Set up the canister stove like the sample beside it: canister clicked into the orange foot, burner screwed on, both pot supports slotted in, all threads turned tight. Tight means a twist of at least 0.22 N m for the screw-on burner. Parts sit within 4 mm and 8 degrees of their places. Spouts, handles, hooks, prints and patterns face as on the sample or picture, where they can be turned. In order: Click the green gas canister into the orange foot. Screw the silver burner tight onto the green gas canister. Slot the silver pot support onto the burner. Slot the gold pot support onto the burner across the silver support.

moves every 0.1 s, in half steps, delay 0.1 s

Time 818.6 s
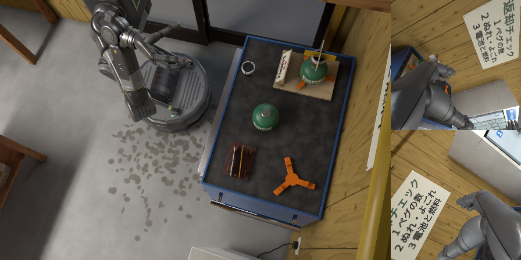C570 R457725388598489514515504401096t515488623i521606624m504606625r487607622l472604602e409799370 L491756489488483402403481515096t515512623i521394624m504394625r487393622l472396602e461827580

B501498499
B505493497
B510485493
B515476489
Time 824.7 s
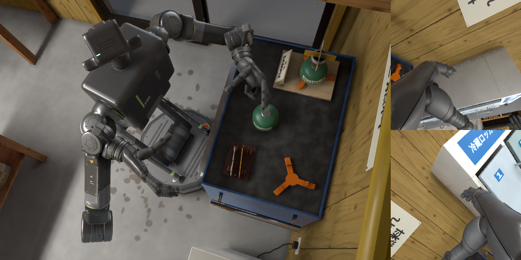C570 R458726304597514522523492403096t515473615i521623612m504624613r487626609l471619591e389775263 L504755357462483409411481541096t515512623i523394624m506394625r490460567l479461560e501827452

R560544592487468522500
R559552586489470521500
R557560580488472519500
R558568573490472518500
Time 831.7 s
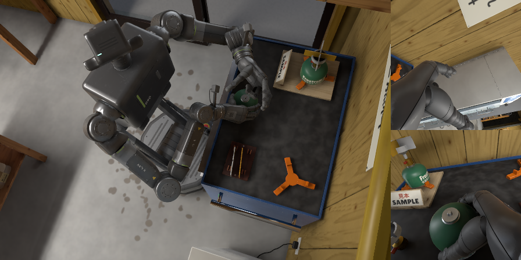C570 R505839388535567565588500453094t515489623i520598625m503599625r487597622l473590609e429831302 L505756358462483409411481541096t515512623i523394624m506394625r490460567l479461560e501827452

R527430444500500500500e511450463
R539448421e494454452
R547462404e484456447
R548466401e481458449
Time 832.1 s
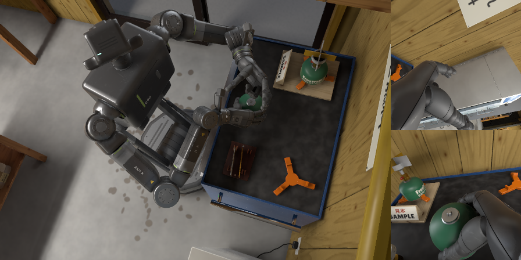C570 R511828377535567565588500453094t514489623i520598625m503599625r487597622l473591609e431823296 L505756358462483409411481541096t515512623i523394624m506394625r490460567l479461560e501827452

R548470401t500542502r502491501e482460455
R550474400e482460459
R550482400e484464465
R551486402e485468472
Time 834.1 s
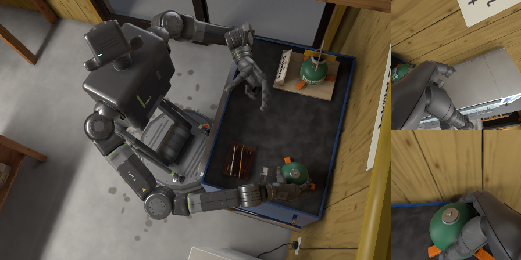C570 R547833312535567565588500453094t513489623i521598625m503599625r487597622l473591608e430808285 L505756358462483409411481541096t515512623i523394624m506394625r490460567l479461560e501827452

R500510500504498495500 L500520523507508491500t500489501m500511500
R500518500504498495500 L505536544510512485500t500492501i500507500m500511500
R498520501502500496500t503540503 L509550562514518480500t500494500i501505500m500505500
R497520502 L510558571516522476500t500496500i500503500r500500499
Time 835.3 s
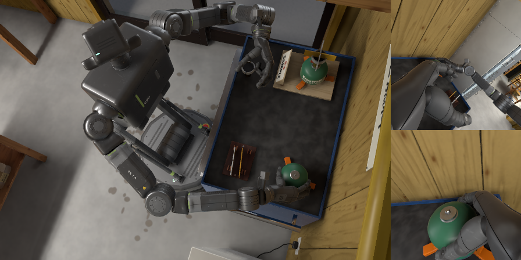C570 R547840312538563567589496454093t521490623i523598625m505598625r488596622l473592608e429813288 L508786391435529430427500568079t515500625i523406626m506406625r490460566l479461560e486828484

R499524503 L514560562518524473500
R499514503 L514562562520524474500
R499506503 L512562563520522474500
R498504501 L510562564520522474500
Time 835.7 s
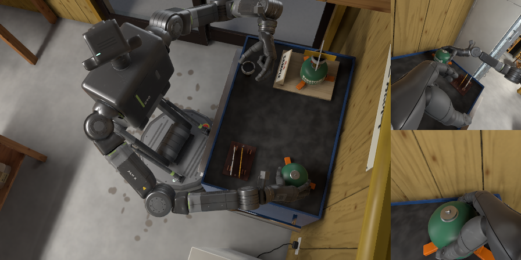C570 R547840312537564567589497454093t520492623i522599625m505599625r488597621l473592608e429813287 L510799404432548445438503579079t515500625i523406626m506406625r490460566l479461560e483827489

R498504501t499542501m500486500 L508564563518522473500
L506568564518524473500
L506574564520522474500
Rt501543501i499474502 L502576557517520478500
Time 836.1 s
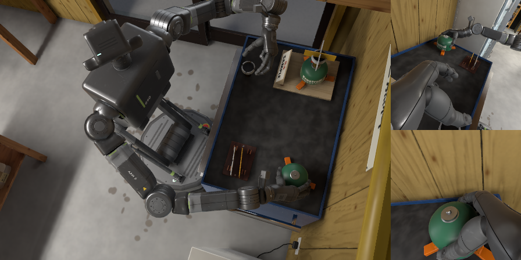C570 R547840312537564567588497453093t518491623i522599625m504599625r488597621l473592608e429813287 L512813418435566462451503587079t515500625i523406626m506406625r490460566l479461560e480826493

L498574543513516483500
L497562525509510488500
L496546509
L496530500
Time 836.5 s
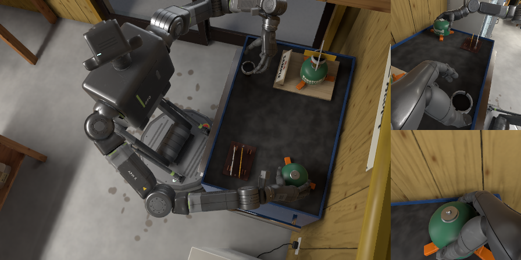C570 R547840312537564567589498454094t519491623i522600625m504600625r488598621l473593608e429813287 L512827426440575473459500591079t515500625i523406626m506406625r490460566l479461560e475827496

hold
hold
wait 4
L498496497
hold
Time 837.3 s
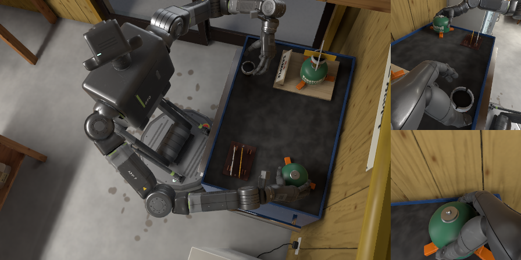C570 R547840312537564567589498454094t520491623i522599625m504599625r487598621l473593608e429813287 L512830426440575473459500591079t515500625i523406626m506406625r490460566l479461560e473829496

hold
hold
L493512497t500498500i500502500m500503500
L490524495t500493500i500508500m500508500
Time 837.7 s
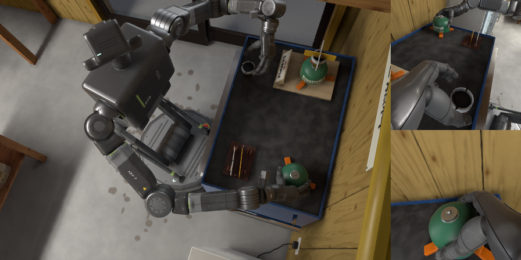C570 R547839312537564567589498454094t520491623i522599625m504600625r487598621l473593608e429813287 L512830426440575473459500591079t515500625i523406626m506406625r490460566l479461560e473829496

R498510501 L487532494t500489500i500511500m500512500
R498514501 L490528495t500490500i500511500m501512500
L492520495t500490500i500511500m501512500
R498516501 L495510496t500491500i500512500m500512500
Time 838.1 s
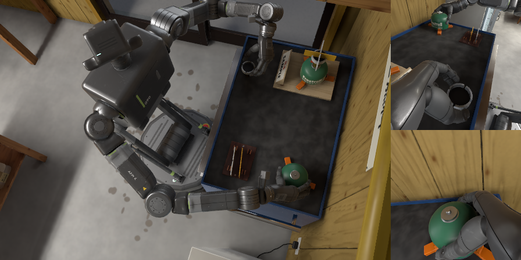C570 R547840312537564567589497454094t521491623i522600625m504600625r488598621l473593608e429813287 L510836425440575473459500591055t515489625i523419626m506420625r490460566l479461560e470831496

L498504497500502500500t500502500i500503500m500501500
L499502498t500485498i499504499m499506498r500500498l500500499
Lt501468493i499511497m499512495r500500497l501500497
L500500500t502457487i498518496m499518494r500500497
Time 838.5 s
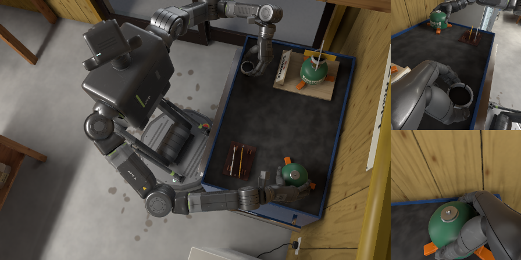C570 R547840312537564567589497454094t521491623i522600625m504600625r488598621l473593608e429813287 L509836424440575474460500592049t516487625i523424625m506424625r490460565l478461559e470832495

Li498519496m500519494r500500497l501500497
Lt503458486i498523494m500523492r500500497
Lr500500497l500500498
Lt502458486r500500497l500500498
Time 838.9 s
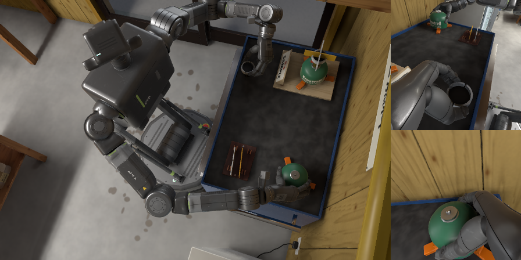C570 R547840312537564567589497454094t521491623i522600625m504600625r488598621l473593608e429813287 L509837425440575474460500592046t516485624i524424625m507424625r490460561l479461556e469832495

hold
Lm499523493r500499497l500499498
L499498498
L501494497
L499482498i497522495r500499499l500499498
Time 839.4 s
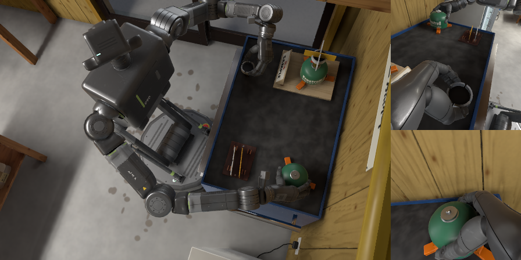C570 R547840312537564567589497454094t521491623i522600625m504600625r488598621l473593608e429813287 L509836425440576474460500592046t515485624i524424625m507424625r490459557l478460553e469832495

L501466497
L503444486500496500500
L510430470500492500500t505458486r499499499
Rt497543501i499473502m499486500 L517434443500486500500
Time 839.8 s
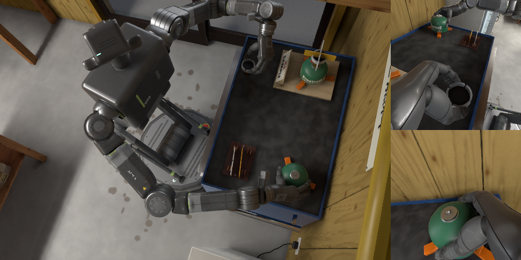C570 R547840312537564567589497454094t521491623i522600625m504600625r488598621l473593608e429813287 L510829423440576473459500591046t514485624i524424625m507423625r490458557l478459551e472830496

L526446419500480500500
L531456404500476500500
L532460399499474498500e553496449
L531464400497474499500
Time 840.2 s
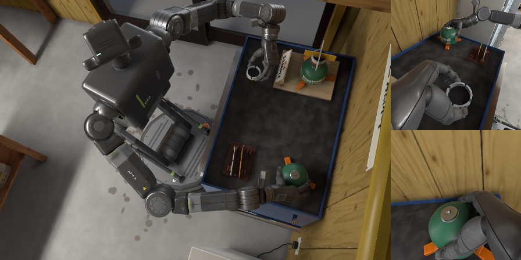C570 R547840312537564567589497454094t521491623i522600625m504600625r488598621l473593608e429813287 L515819408444576466448499585046t514485624i524424625m507424625r490458556l478459551e482826491

L531464397498474501500
L531466397500474500500t506458486r500499500
L533466396500474500500
L531470397499474498500
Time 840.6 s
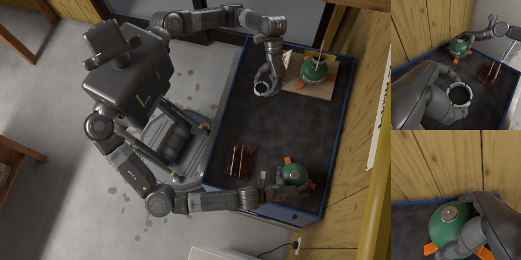C570 R547840312537564567589497454094t521491623i522600625m504600625r488598621l473593608e429813287 L521812388451576457434500575046t515485624i524424625m507424625r490457556l478459551e493824479

Rt496543501m500486500 L533474396499472498500
L532478394499472498500
L532480394498472501500
L531484393498474501500
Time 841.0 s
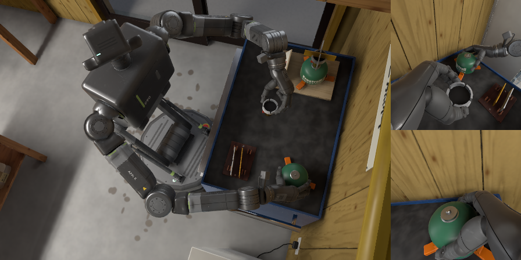C570 R547840312537564567589497454094t521491623i522600625m504600625r488598621l473593608e429813287 L528807368459576449422500563046t516485624i524424625m506424625r490457556l478459551e501823464

L532488394500474500500
L533492392499472498500
L534494393499472498500
L531498393500472500500
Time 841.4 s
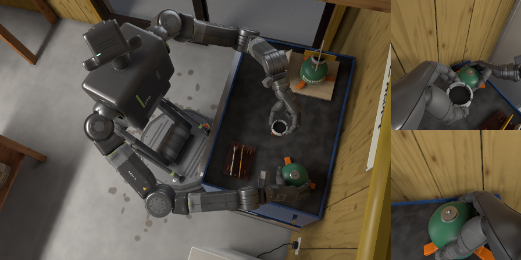C570 R547840312537564567589497454094t521491623i522599625m504600625r488598621l473593608e429813287 L535805347468575442412500548046t516485624i524424625m506424625r490457556l478459551e506820446

Rt495543501 L532500394500472500500
L531500393500472500500
L532502394499474498500
L528506406499476498500
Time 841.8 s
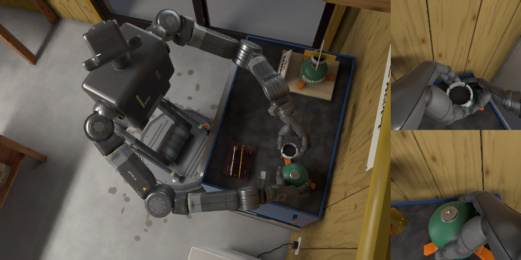C570 R547840312537564567589497454094t521491623i522599625m504600625r488598621l473593608e429813287 L542805326479575438405500532046t516485624i524424625m506424625r490457556l478459551e507816428

L522514424500480500500
L515522451500486500500
L508526474500492500500
L503518493
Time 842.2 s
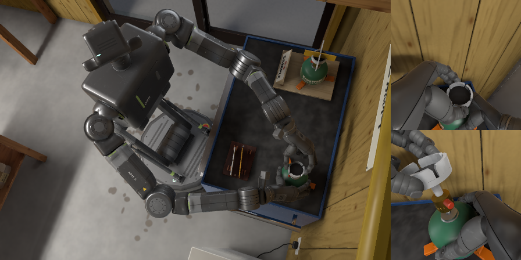C570 R547840312537564568589497454094t521491623i522599625m504600625r488598621l473593608e429813287 L546808313486575436402500521046t516485624i524424625m506424625r490457556l478459551e505812414

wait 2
Rt494544501i500474502 L501500502
hold
L502500503503500498500
L505498504508500498500t503457486m499523492
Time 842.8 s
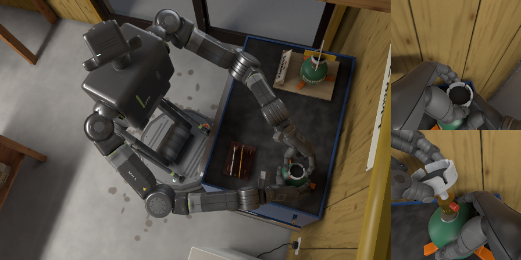C570 R547840312537564567589498454094t521491623i523599625m504600625r488598621l473593608e429813287 L546810312487575435402500520046t516485624i524424625m506424625r490457556l478459551e504813413

L506498506508500498500
L505498504508500498500
L503504505506500499500
L502510503
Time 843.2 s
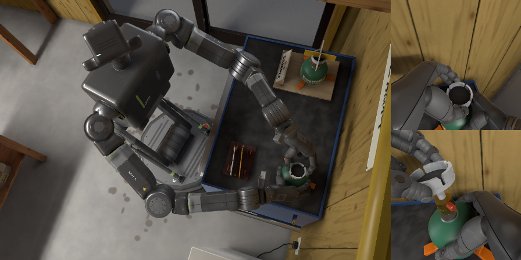C570 R547840312537564568589498454094t521490623i523599625m504600625r488598621l473593608e429813287 L547810313488578439402501520046t516485625i524424625m506424625r490457556l478459551e504812412

L501516502
L501514502
L501508502500504500500
L502502503500512500500t502458486m500522492
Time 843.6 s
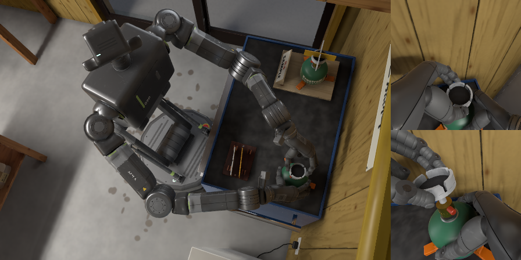C570 R547840312537564567589498454094t521491623i523599625m504600625r488598621l473593608e429813287 L547813313488579440402500520046t516485625i524424625m506424625r490457556l478459551e504812412

L504502502500522500500
L504502500500528500500
L504502500500530500500
L503502501500530500500
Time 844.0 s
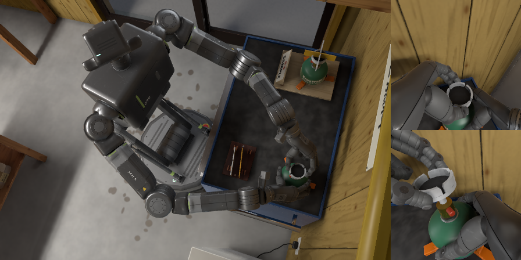C570 R547840312537564567589498454094t521491623i523599625m504600625r488598621l473593608e429813287 L548813313481579442405501532046t516486624i524424625m507424625r490457556l478459551e505812413

L503502501500530500500
L503502501500528500500
L503502501500520500500
L501502502500510500500
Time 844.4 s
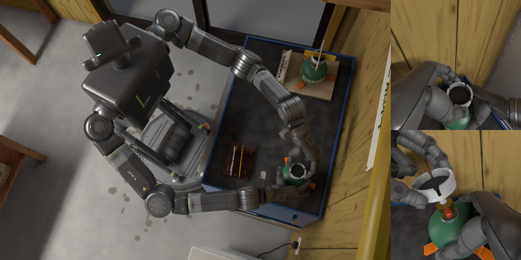C570 R547840312537564567589498454094t521491623i523599625m504600625r488598621l473593608e429813287 L548813313470579447413501549046t516485624i524424625m507424625r490457556l478459551e506809413

L501502502500504500500
hold
hold
Lt501468492i498516497m499517495
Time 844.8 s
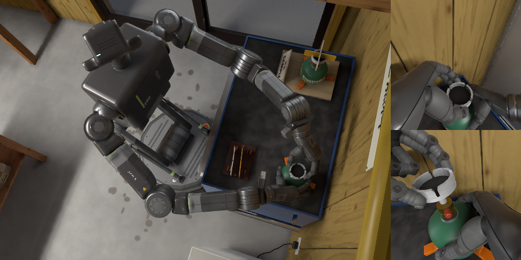C570 R547840312537564567589498454094t521491623i523599625m504600625r488598621l473593608e429813287 L548813313468579448415501553046t516486624i524424625m507424625r490457556l478459551e506808413

L499500503t500489499i499506500m500506499
L498500501502504499500t500501500i500499500m500499500
L500500500502508496500t500501500i500499500
L499500498506516494500t500501500i500499500m500499500
L499498498508522490500t500501500i500498500m500498500
L499496498510530489500t499505500i500495500m500495500r500501501l500501501
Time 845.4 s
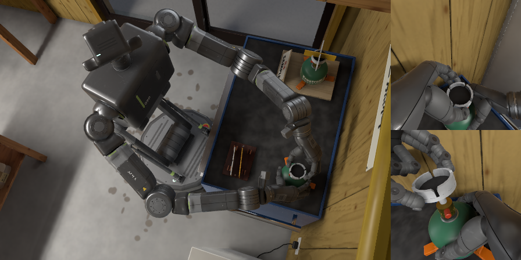C570 R547840312537564567589498454094t521491623i523599625m504600625r488598621l473593608e429813287 L548813313467581451418501558051t517488625i524422626m507422626r490457556l478459551e506807412

L499496498511532487500t499509499i500490499m500488499r500500503l501502503
L498494497511534487500i500489500r500501504l501502505
L498496497511534487500t499504500i500494500m500494500
L499496498511534487500r500503504
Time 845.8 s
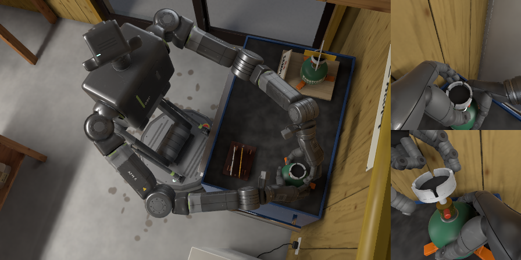C570 R547840312537564567589498454094t521490623i523599625m504600625r488598621l473593608e429813287 L548813313465587465432503574069t516496624i524412625m507411625r490458559l479461554e507800408

L497496499511534487500t500499500r500502504l500500502
L499496498511534487500t500499500
L498496497512532488500r500500502l500500502
L498498497510526489500r500500502
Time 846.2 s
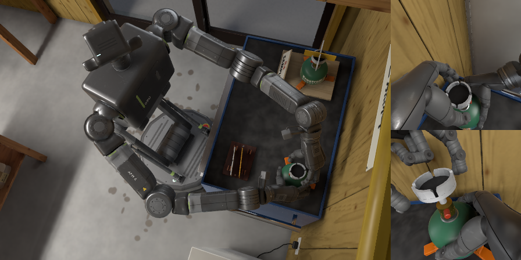C570 R547840312537564567589498454094t521491623i523599625m504600625r488598621l473593608e429813287 L547813313466592479451502587071t515496624i524410626m507410625r490460564l478461557e505791401

L497498499507520491500l501500502
hold
L500498504501504497500
hold
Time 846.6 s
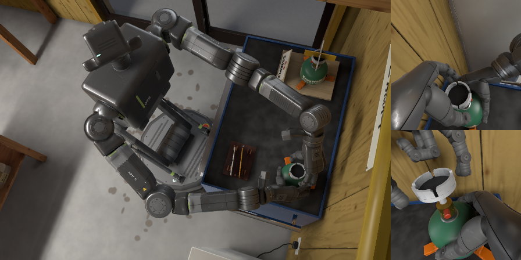C570 R547840312537564568589498454094t521491623i523599625m504600625r488598621l473593608e429813287 L547812312469594488464500593071t515496624i524410626m507410625r490460566l479461559e502781395

hold
hold
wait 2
L500498504
hold
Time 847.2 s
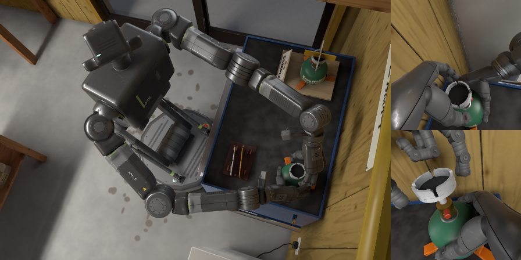C570 R547840312537564568589498454094t521491623i523599625m504600625r488598621l473593608e429813287 L547813312470595489464500593071t515496624i524410626m507410625r490460566l479461559e502782395

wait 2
Rt493544501i498474502m501486500r500493501 Lt500496500i500502500m500503500
Lt500491500i500508500m500508500
L499496503t500487500i500511500m500512500
Lt500488500i500511500m500512500
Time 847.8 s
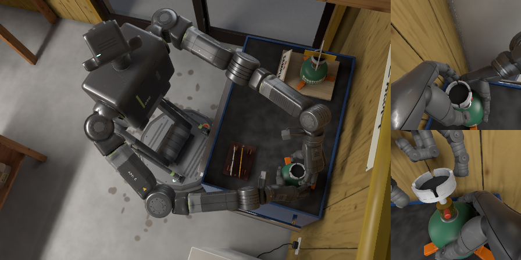C570 R547840312537564568589498454094t521490623i522599625m505600625r488598621l473593608e429813287 L547813313470595489464500593064t515492624i524413626m507413626r490460566l479461559e502782395

Lt500490500i500512500m500512500
L502498503500498500500t500499500i499501500m500502499e504494507
L500500504500490500500t501493499i499503499m499504498r500499498l500500499e514514524
L499504505498478501500t501485497i499506498m499507497r500500497l500500497
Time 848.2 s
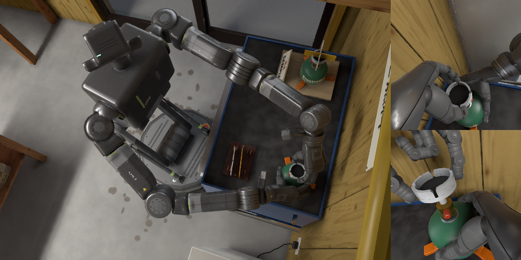C570 R547840312537564567589498454094t521490623i522599625m505599625r488597622l473593608e429813287 L547812312470595489464500593049t515485625i524422626m507421626r490460566l479461559e502782396

L498504504498468501500t501483497i499508499m500508498r500500497l501500497
L498502504498464501500t501482497i499510499m500510498r500500497
L498502504500462500500t500483497r500500497l501499498
L498502504500462500500r500500497l500500498
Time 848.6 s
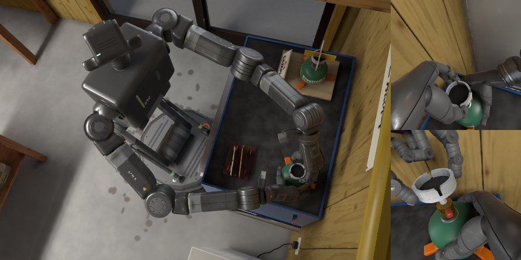C570 R547840312537564567588498453094t520490623i522599625m505600625r488598622l473593608e429813287 L547813313472594483448500585047t516484624i524421625m506421625r490460562l479461556e506789403

L498502504501466502500r500500497l500500498
L499502503501470502500r500499497l500500498
L499496503500482500500
L499492503500490500500r500499498l500499498
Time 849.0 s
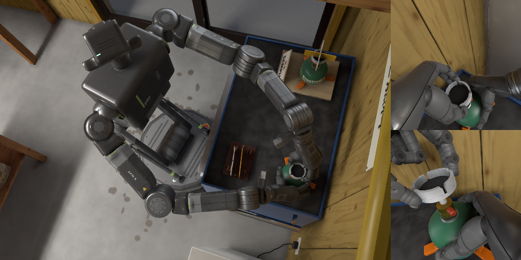C570 R547840312537564567588498453094t520490623i522599625m505600625r488598622l473593608e429813287 L547813313476594477429500571047t515484624i524422625m506421625r490460559l479461554e508793408

L499488503500490500500
L498484501500484500500
L498488501500474500500r499499499l500499499e503494505
L499494503500464500500
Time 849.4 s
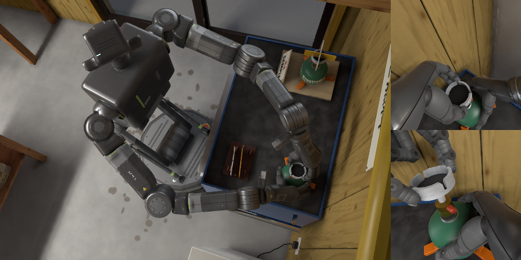C570 R547840312537564567588498453094t520490623i522599625m505600625r488598622l473593608e429813287 L547811313479594475423500564047t515484624i524422625m506421625r490459557l478460552e508793408

L498496504500460500500
Rt495544501m499486500 L498498504500458500500r500498499l500499500
L497498502500458500500
L497498502500458500500
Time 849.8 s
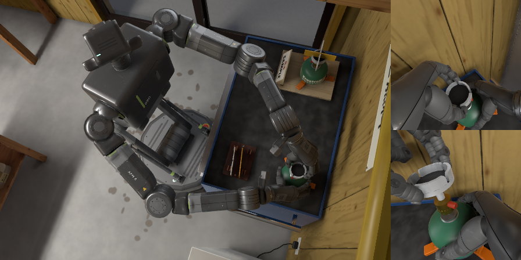C570 R547840312537564567588498453094t520490623i522599625m505600625r488598622l473593608e429813287 L547810313486594470410500543047t515484624i524422625m506421625r490458556l478458551e508793409

L497498502500458500500
L497498502500458500500
L498498501501458502500
L498498501501458502500
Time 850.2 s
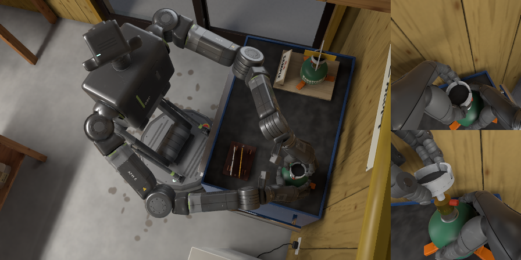C570 R547840312537564567589498454094t520490623i522599625m504599625r488598622l473593608e429813287 L547810313495594467401500516047t515484624i524422625m506422625r490457556l478458551e507793405

L498498501500458500500
L497498502502460499500
L497498502502460499500e483476468
L497498502500458500500e484464470
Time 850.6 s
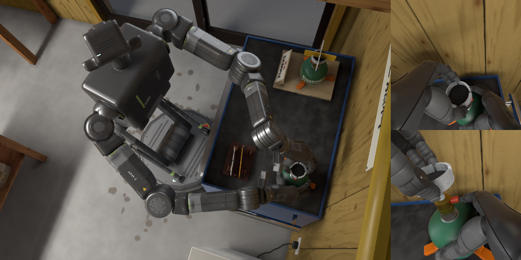C570 R547840312537564567589498454094t520490623i522599625m504599625r488598622l473593608e429813287 L547810313504594467401500488047t515484624i524422625m506422625r490457556l478458551e504791399

L497498502500458500500e483454468
L497498502500458500500e477454462
L498498501500458500500e470456458
L498498501500460500500e465454458
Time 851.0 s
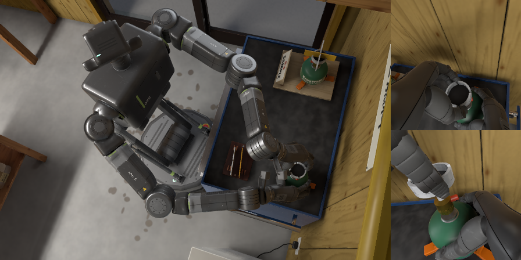C570 R547840312537564567589498454094t520490623i522599625m504600625r488598622l473593608e429813287 L546810313513594470408500460047t515484624i524422625m506422625r490457556l478458551e500783393

L498498501500466500500
L499496503500472500500e467470464
L499498503500484500500
hold
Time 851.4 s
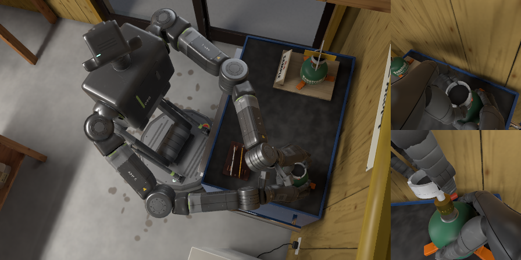C570 R547840312537564568589498454094t520490623i522599625m504599625r488598622l473593608e429813287 L546811313520594474420500440047t515484624i524422625m506422625r490457556l478458551e494777385

hold
L499498503
hold
L499498503501500502500
L500496500
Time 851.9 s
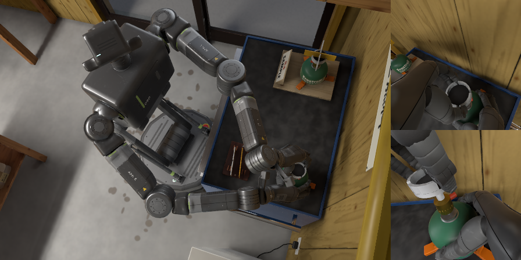C570 R547840312537564567589498454094t520490623i522599625m504599625r488598622l473593608e429813287 L546810313521594474422500437047t515484624i524422625m506422625r490457556l478458551e493776384

L500500500
Re499506503 L500506500e500496500
L500512504e503498505
L500510504
